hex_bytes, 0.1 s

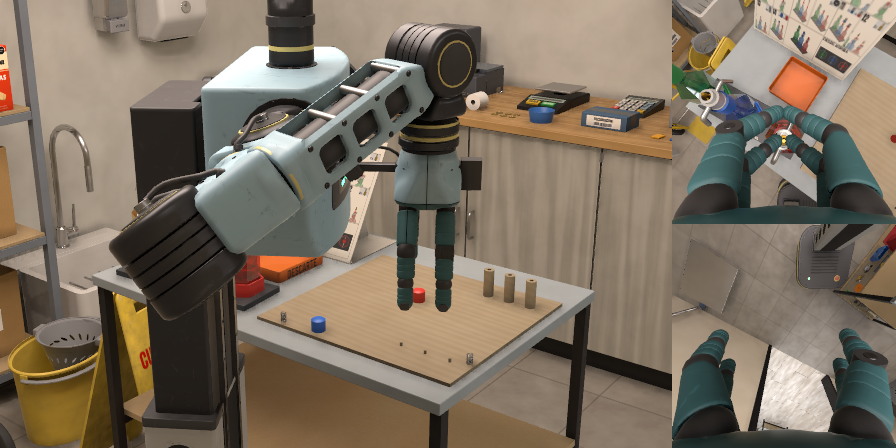R 89 377 920, 0 100 0, 11 0 99, 112, tips 19 -66 131, 19 66 131, -19 66 131, -19 -66 131. L -215 550 1933, 5 83 56, 100 1 -10, 0, tips 18 6 130, 19 -7 130, -19 -9 131, -19 9 131. Base. Camera 839, 0 33 94, 100 1 0

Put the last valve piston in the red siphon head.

8008008008008008000008008008008008008008008008008008008007E87FD81F800800800FFF800800800800800800800800800800800800800800800
